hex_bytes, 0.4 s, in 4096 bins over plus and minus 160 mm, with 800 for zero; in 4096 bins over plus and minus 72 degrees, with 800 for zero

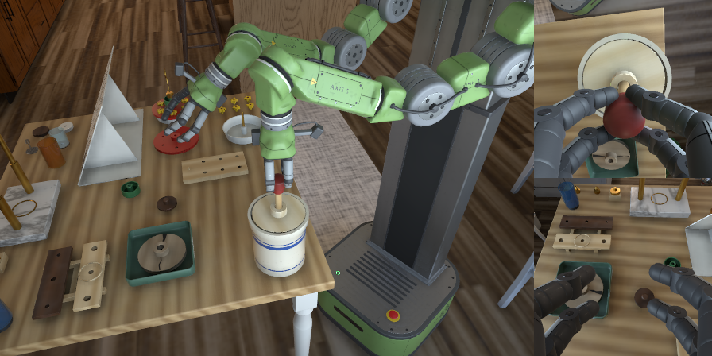R -243 533 808, -71 67 -20, -27 0 96, 47, tips 18 -31 147, 18 31 147, -18 31 147, -18 -31 147. L -1 577 650, -1 100 0, 7 0 -100, 5, tips 21 9 144, 18 -12 144, -18 -11 144, -18 13 144. Base. Camera 831, -3 66 75, 100 4 0

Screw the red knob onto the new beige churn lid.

800800800800800800A1180080080080080080080080080080080080080980E8028037FCD3BFFF800800800800800800800800800800800800800800800
